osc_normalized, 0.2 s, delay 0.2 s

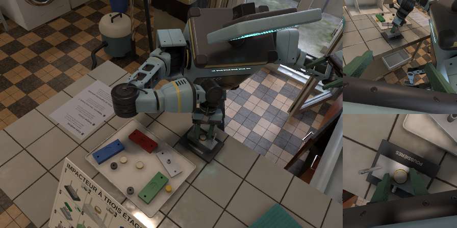R 393 -155 66, 32 -6 -95, -18 -98 0, 39. L 316 283 286, 5 -89 -45, -100 -4 -3, 110. Base. Camera 949 -439 950, -60 15 -78, 16 98 6

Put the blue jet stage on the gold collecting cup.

[-0.001, -0.053, 0.223, -0.003, 0.014, 0.124, -0.16, 0.000, 0.000, 0.000, 0.000, 0.000, 0.000, -1.00, 0.000, 0.000, 0.000]
